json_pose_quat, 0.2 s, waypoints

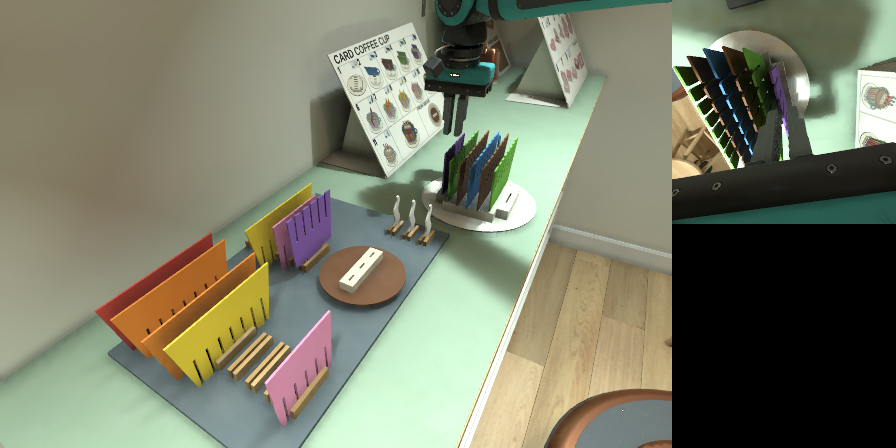R 557 -354 154, 0 0 -100, 97 -22 0, 10. Camera 502 420 462, 31 -76 -57, -94 -34 -5
{"arm": {"position": [0.557, -0.354, 0.154], "rotation": [0.001, 0.782, 0.623, -0.002], "gripper": 0.010}}

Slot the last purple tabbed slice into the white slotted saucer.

{"arm": {"position": [0.618, -0.262, 0.162], "rotation": [-0.002, 0.782, 0.623, 0.001], "gripper": 0.014}}
